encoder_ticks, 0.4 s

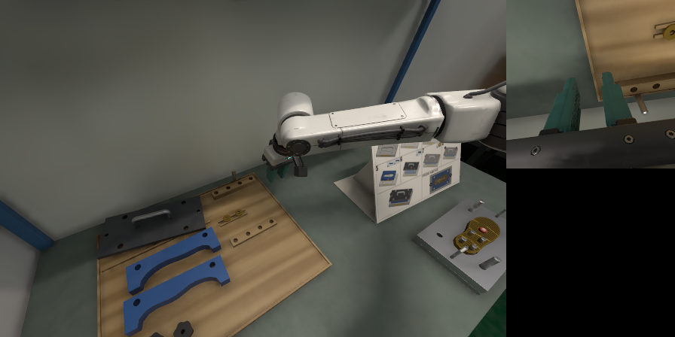R joints 69 90 -105 117 73 -70 57, 833 -161 116, 20 -2 -98, 9 100 0, 29. Torso joints 463. Base. Head -35 42. Camera 511 147 540, 61 -42 -67, -57 -82 0
2827,3074,853,3375,2879,1251,2696,29,463,0,0,2048,1651,2527

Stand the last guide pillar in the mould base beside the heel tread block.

2641,3057,881,3169,2918,1244,2671,29,460,0,0,2048,1652,2527
